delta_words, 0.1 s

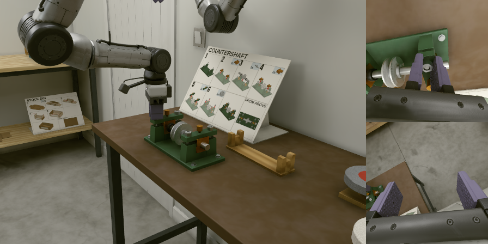R -109 -17 1451, -74 64 -22, -27 1 96, 94. L -80 336 984, 0 100 0, -25 0 97, 16. Base. Camera 437, 1 34 94, 100 -2 0

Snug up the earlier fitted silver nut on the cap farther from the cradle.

R right 0 L right 0 cw 5 close 16
